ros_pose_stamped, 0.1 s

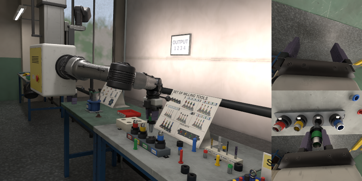R 378 -462 165, 0 0 -100, 7 -100 0, 30. L 256 369 118, 0 0 -100, 0 -100 0, 94. Base. Camera -391 -1361 458, 59 80 -13, 81 -59 4
right_pose: {position: {x: 0.3777, y: -0.4624, z: 0.1651}, orientation: {x: 0.999, y: 0.037, z: 0.001, w: 0.000}}
right_gripper: {position: 0.0303}
left_pose: {position: {x: 0.2559, y: 0.3687, z: 0.1179}, orientation: {x: 1.000, y: 0.000, z: 0.000, w: 0.001}}
left_gripper: {position: 0.0940}
base: {forward: 0.0000, left: 0.0000, turn_left: 0.000}

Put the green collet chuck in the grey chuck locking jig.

right_pose: {position: {x: 0.3738, y: -0.4683, z: 0.1561}, orientation: {x: 0.999, y: 0.037, z: 0.001, w: 0.002}}
right_gripper: {position: 0.0212}
left_pose: {position: {x: 0.2566, y: 0.3686, z: 0.1180}, orientation: {x: 1.000, y: 0.000, z: 0.000, w: 0.000}}
base: {forward: 0.0001, left: 0.0002, turn_left: 0.000}
